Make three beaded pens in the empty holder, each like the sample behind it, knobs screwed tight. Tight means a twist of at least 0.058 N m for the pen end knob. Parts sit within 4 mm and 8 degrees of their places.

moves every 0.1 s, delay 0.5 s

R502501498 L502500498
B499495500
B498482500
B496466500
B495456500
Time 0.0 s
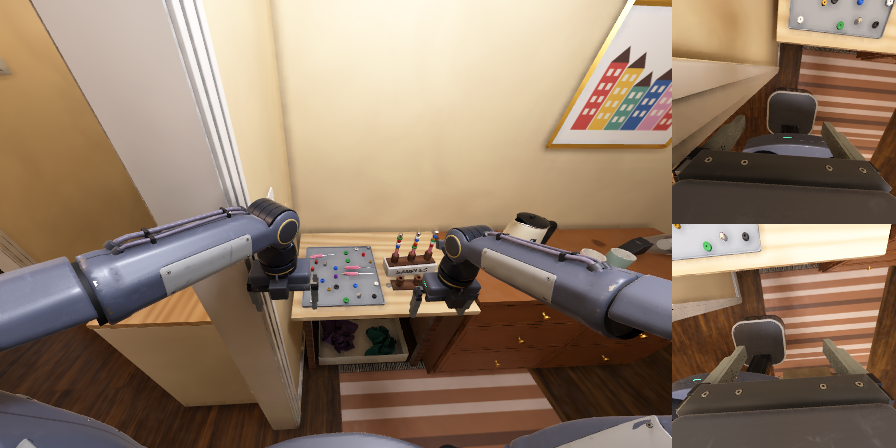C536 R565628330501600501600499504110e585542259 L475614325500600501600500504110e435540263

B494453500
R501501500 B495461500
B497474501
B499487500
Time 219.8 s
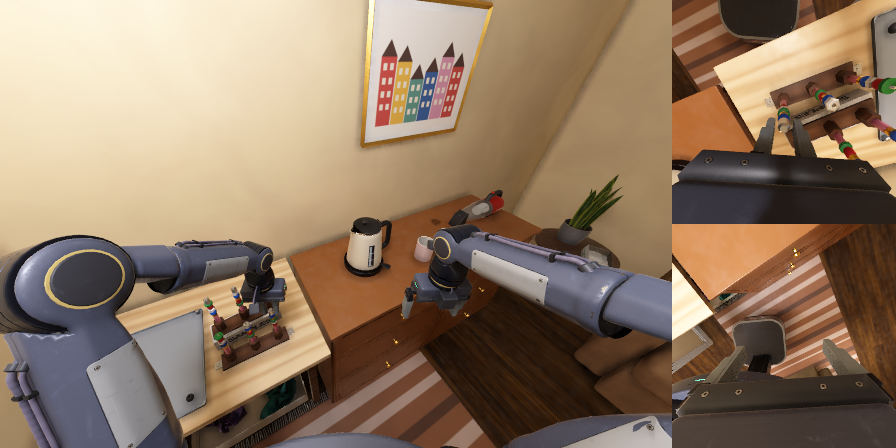C537 R558630329500600500600500504110e577542259 L451655348500600502400500498025e427550289

L500501498500446499500
L500501499500448499500e516495498
L500501500500448499500
L500500499500447499500
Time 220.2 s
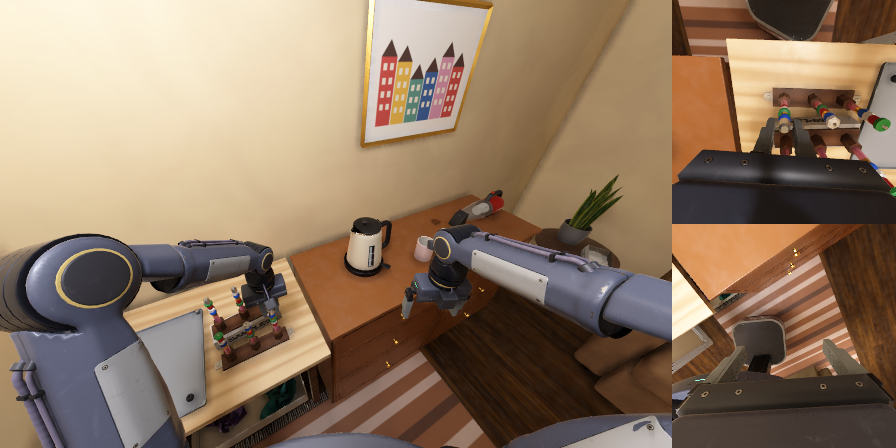C537 R558630329500600500600500504110e577542259 L451655348500600502418501443025e430549289

L499501499500448499500
L500501499500446499500
L500501499500447499500
L500501499500447499500e519498497
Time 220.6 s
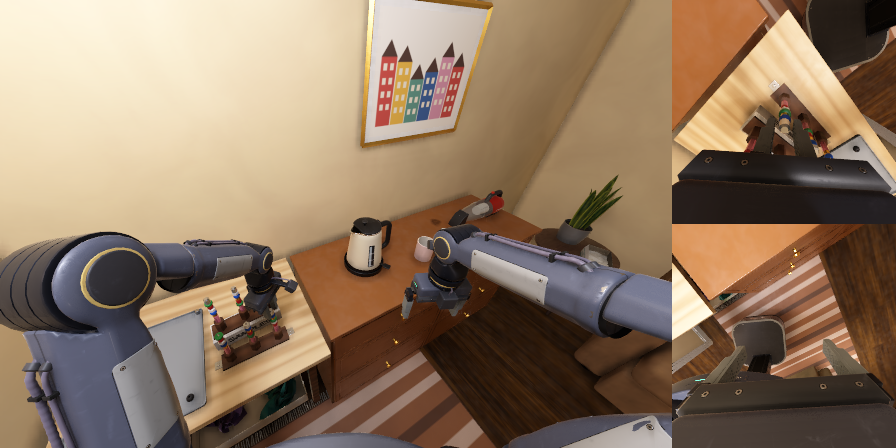C537 R558630329500600500600500504110e577542259 L451655348500600502486502401025e437548288

L500501499500446499500
L500500499500447499500
L500500499500447499500
L500501499500448499500
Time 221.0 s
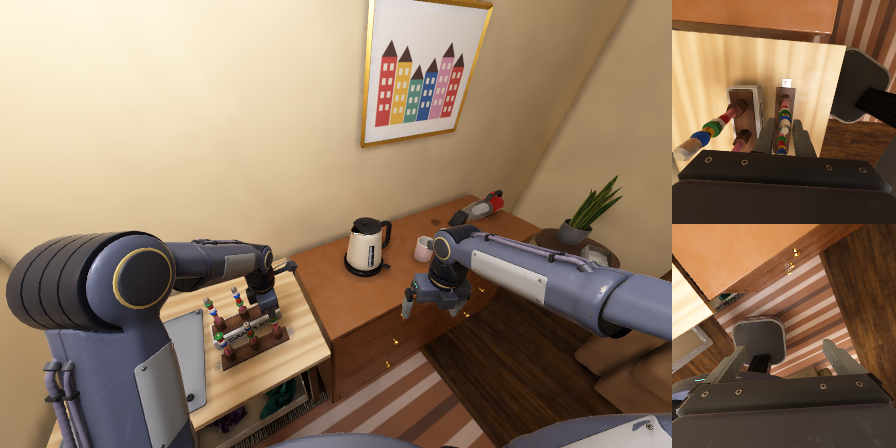C537 R558630329500600500600500504110e577542259 L451655348500600502561502421025e442547288

L500501499500447499500e523501498
L499501499500448499500
L500501499500448499500
L500501499500448499500
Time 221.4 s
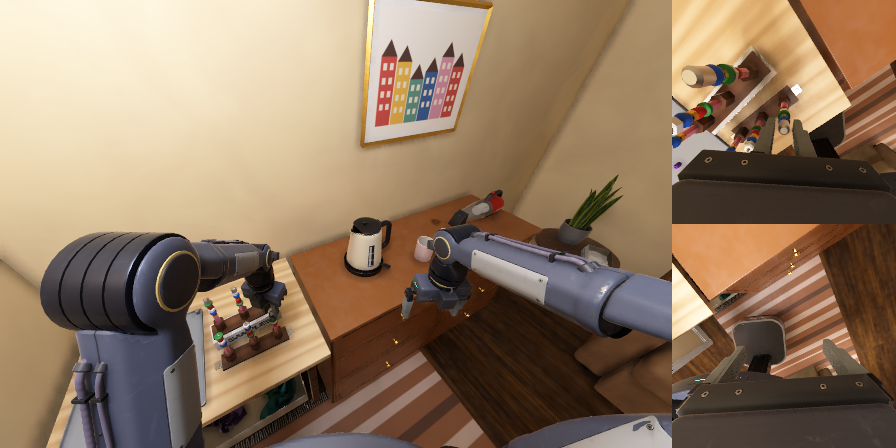C537 R558630329500600500600500504110e577542259 L451655348500600502599500490025e451546287

L499501499500448499500
L499501499500447499500
L500501499500448499500e528508499
L500501499500447499500
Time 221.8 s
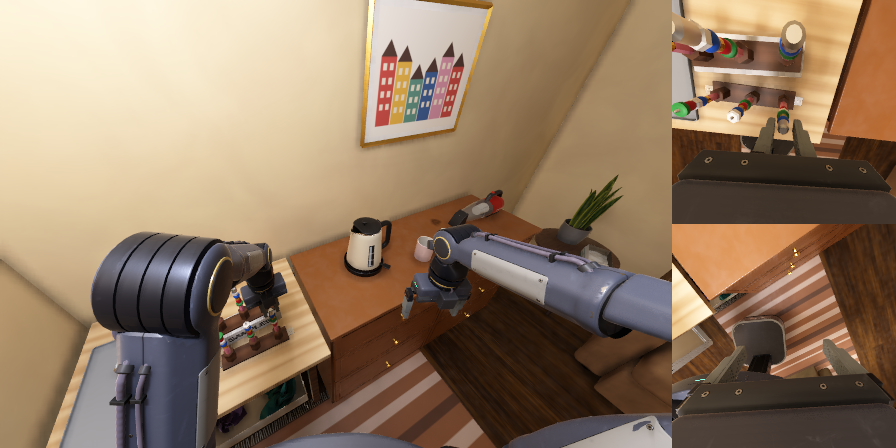C537 R558630329500600500600500504110e577542259 L451655348500600502576499565025e461547287

L500501499500447499500
L499501499500455499500
L499502499500476500500
hold
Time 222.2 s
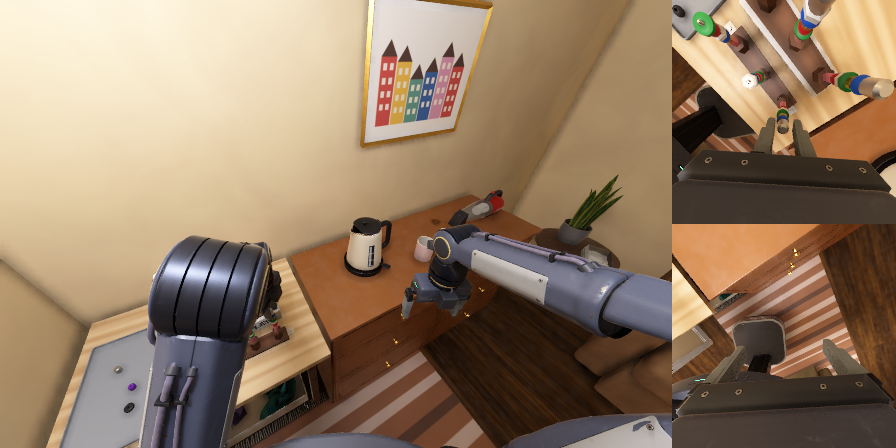C537 R558630329500600500600500504110e577542259 L451655348500600502506498600025e472551288

hold
L499501498501500500475
hold
hold
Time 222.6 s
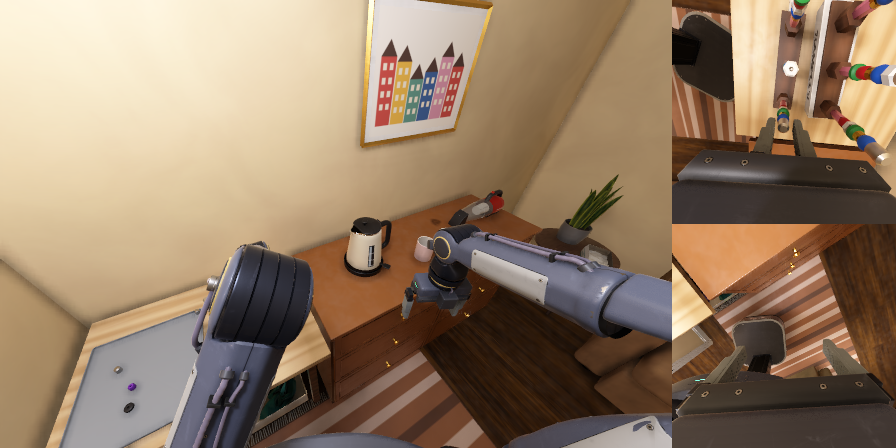C537 R558630329500600500600500504110e577542259 L451655348500600502447499585025e480555288

hold
hold
hold
L500501500500502500500
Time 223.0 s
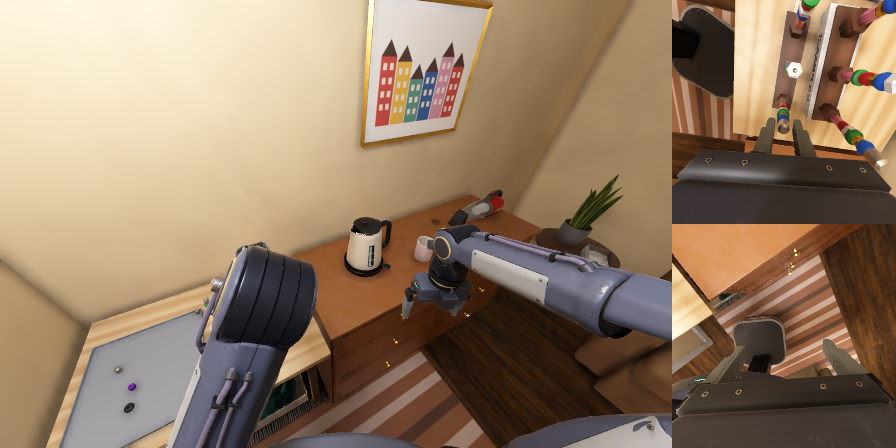C537 R558630329500600500600500504110e577542259 L451655347500600502446498584025e480554288

L500501499500518500500
L499501499500539500500
L499501499500551500500
L499501499500553501500
